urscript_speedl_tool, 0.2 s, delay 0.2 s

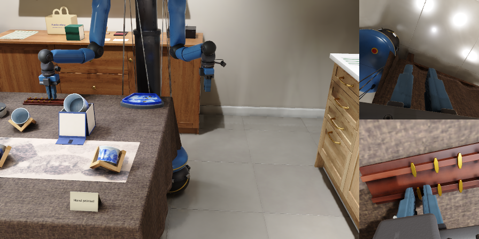R -697 702 1803, 0 100 0, -100 0 8, 15. L 153 657 1811, 0 100 0, 13 0 -99, 22. Base. Camera 1515, 0 42 91, 100 0 0

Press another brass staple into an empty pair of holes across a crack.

speedl(in_tool([0.000, 0.000, 0.000, 0.00, 0.00, 0.00]), a=5) # right
rq_move(255) # right
speedl(in_tool([0.000, 0.000, 0.000, 0.00, 0.00, 0.00]), a=5) # left
rq_move(195) # left
set_base([0.000, 0.000, 0.00])
